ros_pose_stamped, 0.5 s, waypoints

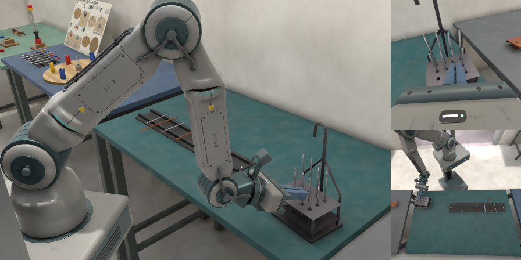R 291 -507 906, 56 -74 -38, -79 -61 1, 3. Base. Camera -561 -548 1522, 84 28 -46, 28 -96 -7
pose: {position: {x: 0.2906, y: -0.5072, z: 0.9059}, orientation: {x: 0.745, y: -0.366, z: 0.499, w: 0.248}}
gripper: {position: 0.0033}
base: {forward: 0.0000, left: 0.0000, turn_left: 0.000}

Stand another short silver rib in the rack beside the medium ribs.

pose: {position: {x: 0.2859, y: -0.5010, z: 0.9086}, orientation: {x: 0.747, y: -0.363, z: 0.500, w: 0.246}}
gripper: {position: 0.0183}
